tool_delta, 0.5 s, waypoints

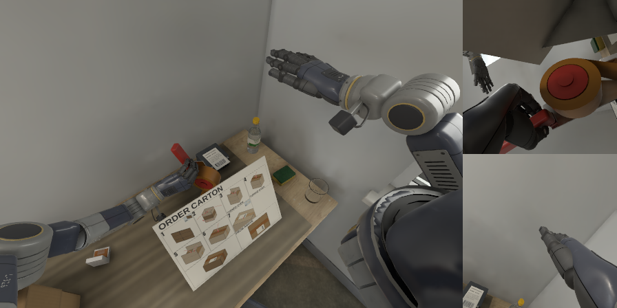R 131 285 404, -33 82 46, -47 -57 67, 28, tips 56 104 74, 26 140 101, 4 153 102, -18 145 98, -40 123 85. L -151 608 448, 27 5 96, -92 32 24, 15, tips 13 -32 124, 17 -62 124, 3 -62 124, -13 -62 121, -28 -61 109. Base. Head -20 50. Camera 838, 0 77 64, 100 0 0

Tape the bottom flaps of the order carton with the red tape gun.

R500500500500500500499t500500500i500503496m500499501r499500500l500500499 L469489498500500499485t505458478i503525489m501511495r500504498l501504499 B500500500 E499500
